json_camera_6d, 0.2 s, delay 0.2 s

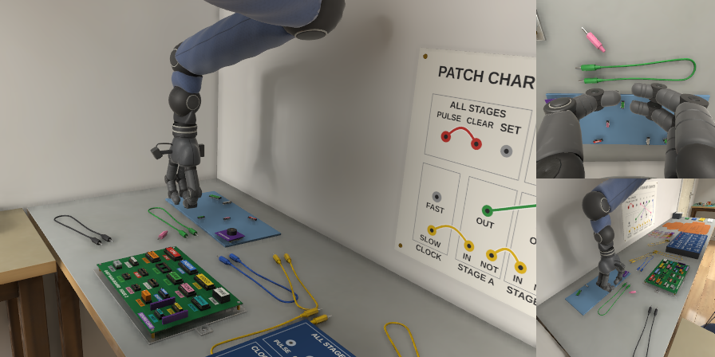R -211 65 1289, -5 96 28, -50 -27 82, 14, tips 0 -19 159, 15 18 160, -15 18 160. Camera 507, 4 -95 -30
{"arm": {"position": [-0.211, 0.065, 1.289], "rotation": [-0.866, 0.101, -0.489, -0.497, -0.269, 0.825], "gripper": 0.014, "thumb": [0.000, -0.019, 0.159], "index": [0.015, 0.018, 0.160], "middle": [-0.015, 0.018, 0.160]}}

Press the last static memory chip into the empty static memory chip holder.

{"arm": {"position": [-0.177, 0.047, 1.392], "rotation": [-0.994, -0.074, 0.082, 0.101, -0.293, 0.951], "gripper": 0.014, "thumb": [0.000, -0.019, 0.159], "index": [0.015, 0.017, 0.160], "middle": [-0.015, 0.018, 0.160]}}
